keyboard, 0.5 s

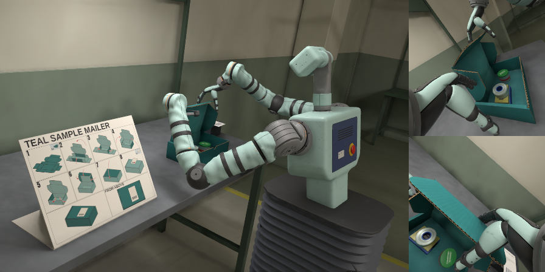R 72 431 1691, -4 99 -15, -85 4 53, 81, tips 13 -10 103, 18 90 104, 3 89 106. L -21 499 1508, 22 95 23, 12 21 -97, 81, tips 13 11 103, 18 -88 105, 3 -90 106. Base. Camera 1441, 4 32 95, 99 -14 0

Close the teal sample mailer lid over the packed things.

R> d25 f14 s18 i4 j5 x1 L> d14 f16 s10 index 0 -1 -1
